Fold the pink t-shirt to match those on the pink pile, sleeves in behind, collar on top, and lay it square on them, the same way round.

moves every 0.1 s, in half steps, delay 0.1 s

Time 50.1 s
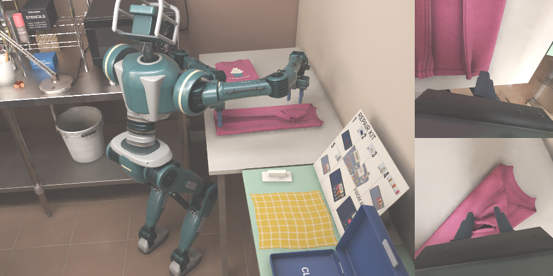C538 R587783672500600500587500451045e555722604 L499792637502593463504463407000e455748718

R475534511500488500500 L500516500502500500500e500498500
R476530509500490500497 L500514500
R478528506500490500500 L500512500502500500500
R481526504500488500496 L498512500
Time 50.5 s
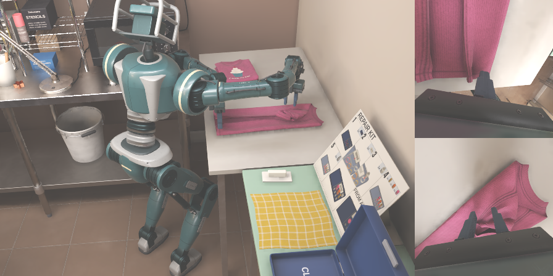C538 R583790674500600500591500458034e555724605 L499795637502593464504464407000e455748718

R481520502500488502500 L500510500502500500500
R484516501502490502496 L500508500
R487512502502490500500 L500506500502500500500
R488508500500490500500 L500504502
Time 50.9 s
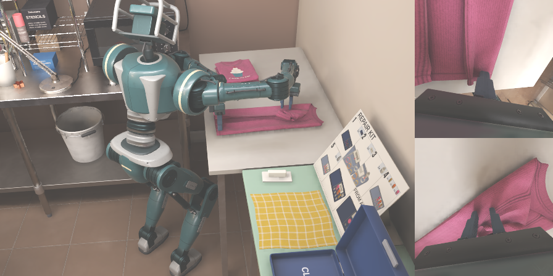C538 R579795675500600500594500465026e556726605 L499797637501594465504465406000e455749717

R491504494500494500500 L499502504504500499500
R493502486 L498502508
R494500476e498494477 L497502514504500501500
R494500468e498492471 L498502520506500501500
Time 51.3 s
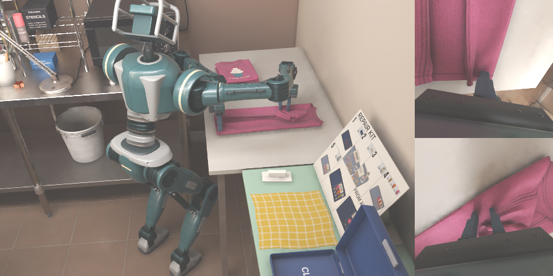C538 R576796673500600500595500470026e555726603 L499798638502594467504467406000e455748717

R493500462 L500500522
R494500456 L499500524504500501500
R496500458 L499500524504500501500
R496500460 L500500522504500499500
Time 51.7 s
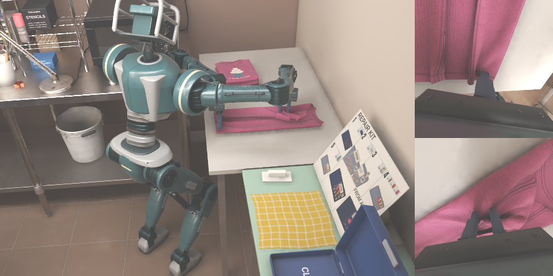C538 R575796665500600500595500470026e555725594 L499798642501595470504470405000e454747720

R494500460 L500500520506500499500
R494500460 L500500520506500501500
R492500460 L500500520504500501500
R492500460 L500500522504500501500
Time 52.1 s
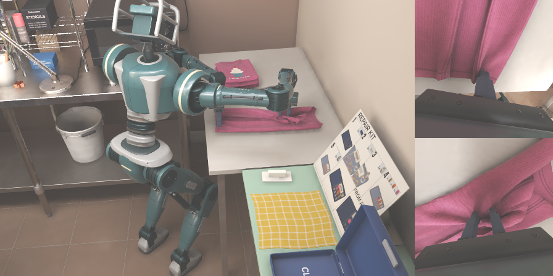C538 R574796656500600500595500470026e553726586 L498798647501597474504474404000e453746722

R494498460 L498500520504500499500
R493498464 L498500518504500499500
R495500473 L499500516506500501500
R498500479 L500500512506500501500
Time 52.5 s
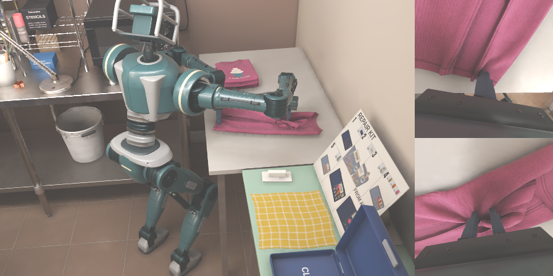C538 R572796648500600500595500470026e550727577 L498798652501597477504477403000e451745724

R499494485 L500496508506500501500
R500488492 L501492506506500499500
R501478494 L503484505508500500500
R501468496 L503476505508500502500
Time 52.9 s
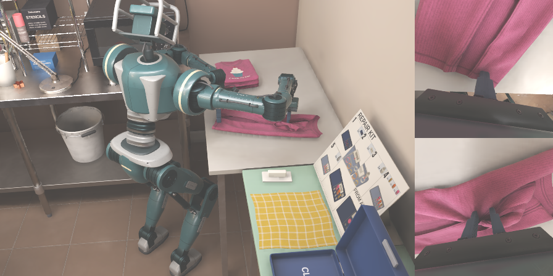C538 R572795644500600500595500470026e548727574 L498797654501598482504482402000e452743724

R503460496 L505470505508500502500
R503454496 L505466505508500500500
R505448497 L505462503508500500500
R504450499 L505462503508500500500
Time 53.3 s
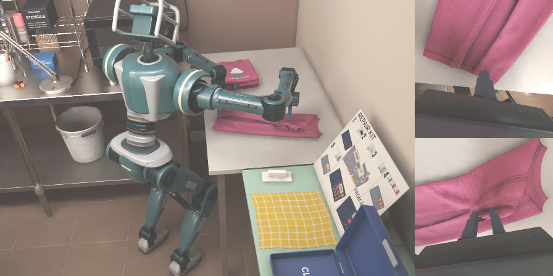C538 R572786643500600500595500470026e547726572 L499790655501599488504488401000e454738722

R504468501 L504476501
hold
R500500500
hold
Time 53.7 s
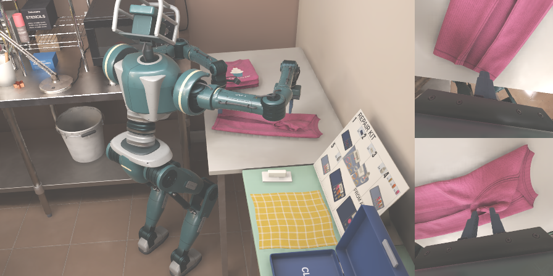C538 R573779643500600500595501470026e547726572 L500785655501600491504491400000e455734721

hold
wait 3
R500500500500500500503 L502500502500496500500
R500500498500498500504 L504500503500492502510
L504500503502490502507
